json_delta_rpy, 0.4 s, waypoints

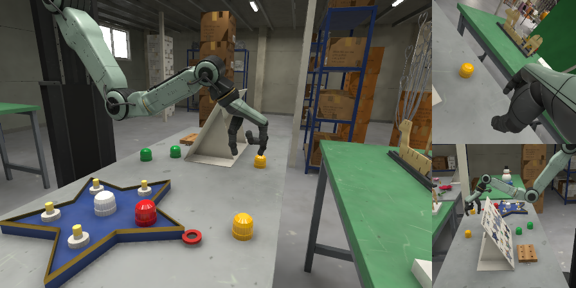R 580 419 108, 0 -1 -100, 45 89 0, 39, tips 19 16 148, 20 96 150, 8 52 90, -14 49 80. Base. Camera 1118 -29 330, -82 50 -28, 52 86 3

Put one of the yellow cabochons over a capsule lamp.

{"arm": {"position": {"x": -38.8, "y": 62.6, "z": -0.7}, "rotation": {"roll": 0.4, "pitch": 0.4, "yaw": 26.5}, "thumb": {"thumb_x": -0.1, "thumb_y": 0.6, "thumb_z": 0.0}, "index": {"index_x": -0.5, "index_y": -0.7, "index_z": -0.1}, "middle": {"middle_x": 0.0, "middle_y": 0.1, "middle_z": -0.7}, "ring": {"ring_x": 0.0, "ring_y": 0.2, "ring_z": -0.1}}}
